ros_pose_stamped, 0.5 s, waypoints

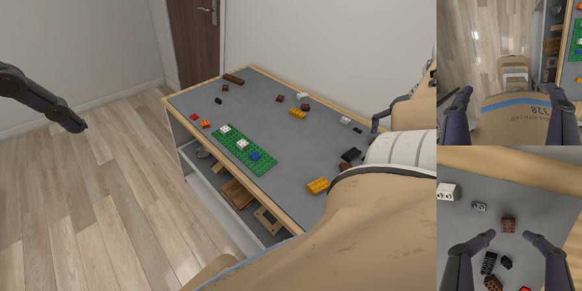R 82 -792 67, 0 0 -100, -98 -18 0, 47, tips 0 -32 146, 0 32 146. L 279 51 399, 0 0 -100, 0 -100 0, 126, tips 0 75 146, 0 -74 147. Base. Head -38 48. Camera 86 -53 512, 53 -41 -74, -62 -79 0
right_pose: {position: {x: 0.0820, y: -0.7920, z: 0.0668}, orientation: {x: -0.767, y: 0.642, z: 0.003, w: 0.000}}
right_gripper: {position: 0.0469}
right_thumb: {thumb_x: 0.0000, thumb_y: -0.0319, thumb_z: 0.1459}
right_index: {index_x: 0.0000, index_y: 0.0316, index_z: 0.1464}
left_pose: {position: {x: 0.2787, y: 0.0510, z: 0.3991}, orientation: {x: -1.000, y: 0.000, z: 0.001, w: 0.001}}
left_gripper: {position: 0.1261}
left_thumb: {thumb_x: 0.0000, thumb_y: 0.0746, thumb_z: 0.1460}
left_index: {index_x: 0.0000, index_y: -0.0741, index_z: 0.1465}
base: {forward: 0.0000, left: 0.0000, turn_left: 0.000}
head: {pan: -0.663, tilt: 0.836}

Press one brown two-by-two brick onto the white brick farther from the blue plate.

right_pose: {position: {x: 0.0849, y: -0.7926, z: 0.0332}, orientation: {x: -0.770, y: 0.639, z: 0.000, w: 0.001}}
right_gripper: {position: 0.0476}
right_index: {index_x: 0.0000, index_y: 0.0326, index_z: 0.1464}
left_pose: {position: {x: 0.2788, y: 0.0508, z: 0.3990}, orientation: {x: -1.000, y: 0.000, z: 0.001, w: 0.001}}
base: {forward: -0.0002, left: -0.0002, turn_left: 0.000}
